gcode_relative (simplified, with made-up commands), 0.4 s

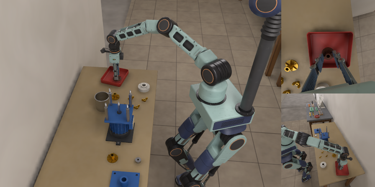R 420 -527 40, -1 0 -100, -33 -94 1, 38. Base. Camera 649 969 1212, -19 -72 -66, -97 25 0

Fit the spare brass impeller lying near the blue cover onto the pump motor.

G91 G1 X0.2 Y1.0 Z16.0
